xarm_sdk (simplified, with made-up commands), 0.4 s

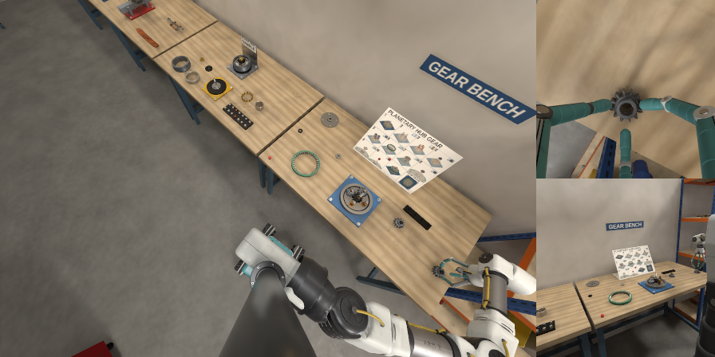R 475 -702 60, 0 0 -100, 99 -14 0, 42, tips 0 -28 199, 24 14 199, -24 14 199. Base. Camera 21 20 1123, 29 23 -93, 60 -80 -1
arm.set_servo_cartesian([475.5, -701.6, 59.7, -180.0, 0.1, 82.0])
arm.set_gripper_position(206)
arm.move_thumb(0.0, -27.6, 198.8)
arm.move_index(24.1, 14.1, 199.1)
arm.move_middle(-23.8, 13.6, 199.1)
base.move(0.0, 0.0, 0.0)

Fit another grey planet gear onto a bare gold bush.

arm.set_servo_cartesian([479.3, -702.9, 31.7, -180.0, 0.1, 82.0])
arm.set_gripper_position(187)
arm.move_thumb(0.0, -25.6, 199.8)
arm.move_index(21.1, 12.6, 200.1)
arm.move_middle(-20.8, 12.1, 200.1)
base.move(0.0, 0.1, 0.0)
